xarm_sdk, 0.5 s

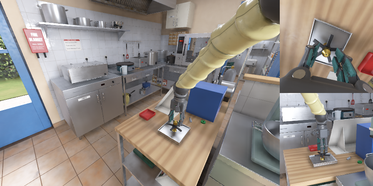R 741 -97 93, 0 0 -100, 48 87 -1, 50. Base. Camera 141 18 552, 89 18 -42, 19 -98 0
arm.set_servo_cartesian([741.4, -97.2, 93.5, -179.6, -0.1, 151.0])
arm.set_gripper_position(381)
base.move(0.0, 0.0, 0.0)

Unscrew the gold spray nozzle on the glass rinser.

arm.set_servo_cartesian([740.6, -97.1, 86.9, -179.7, 0.0, 150.5])
arm.set_gripper_position(123)
base.move(0.2, 0.0, 0.0)
